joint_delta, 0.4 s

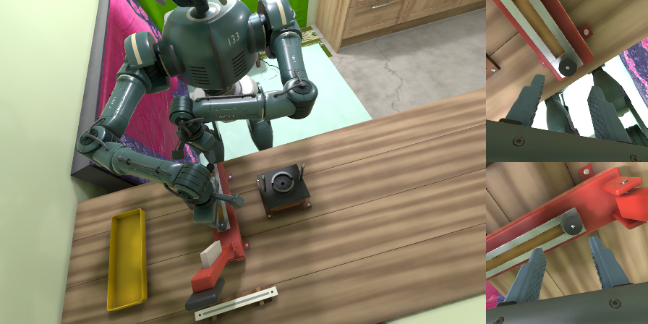R joints 89 28 -83 81 87 -96 158, 530 -129 166, 1 -1 -100, 96 -26 1, 50. L joints 86 -7 -82 93 87 -99 -130, 327 -124 166, 0 1 -100, -76 -65 0, 50. Torso joints 412. Base. Camera 782 -27 803, -52 2 -85, 25 96 -13

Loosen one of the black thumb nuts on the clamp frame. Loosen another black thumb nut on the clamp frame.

R494495496491494504496488 L491501491500491508498488 B500500500
